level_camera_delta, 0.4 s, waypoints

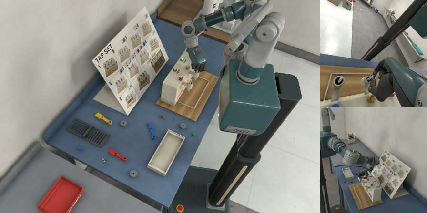R 267 1051 1032, 1 100 0, 55 0 -84, 1, tips 17 34 106, 19 57 108, 6 44 67, -10 42 59, -21 41 54. Base. Camera 2042, 5 80 59, 100 -7 0

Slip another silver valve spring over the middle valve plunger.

R501510499500500500499t500501500i500497499m500500500r500499500l501499501 B500500500
